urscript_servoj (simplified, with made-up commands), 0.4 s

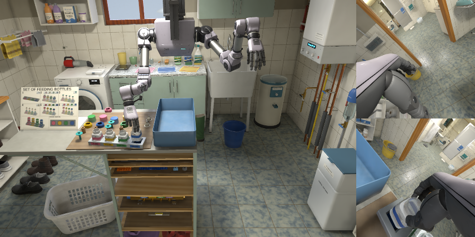R joints 33 0 72 12 -71 -20, 656 -236 124, 0 0 -100, 94 33 0, 37, tips 15 20 124, 23 72 125, 5 72 126, -12 42 56, -28 40 51. L joints 57 26 95 27 -114 3, 592 425 471, 0 0 -100, -100 0 0, 96, tips 15 12 123, 26 -105 124, 5 -106 125, -16 -106 122, -40 -102 103. Torso joints 788. Base. Camera 1923 54 851, -88 -2 -47, -1 100 -3
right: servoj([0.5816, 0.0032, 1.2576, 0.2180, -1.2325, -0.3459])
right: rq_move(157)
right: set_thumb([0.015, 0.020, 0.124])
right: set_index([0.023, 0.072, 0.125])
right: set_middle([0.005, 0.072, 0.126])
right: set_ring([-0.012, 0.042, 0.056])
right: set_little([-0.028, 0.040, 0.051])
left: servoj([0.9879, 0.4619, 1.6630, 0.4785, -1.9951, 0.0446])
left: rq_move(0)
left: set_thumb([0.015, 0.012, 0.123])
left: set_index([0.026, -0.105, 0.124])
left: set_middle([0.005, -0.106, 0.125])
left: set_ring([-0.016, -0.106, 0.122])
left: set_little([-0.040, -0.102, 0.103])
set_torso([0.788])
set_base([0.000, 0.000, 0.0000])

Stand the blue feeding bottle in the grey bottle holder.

right: servoj([0.5764, 0.0051, 1.2566, 0.2215, -1.2255, -0.3563])
right: rq_move(196)
right: set_thumb([0.016, 0.038, 0.120])
right: set_index([0.022, 0.063, 0.124])
right: set_middle([0.005, 0.063, 0.123])
right: set_little([-0.027, 0.040, 0.051])
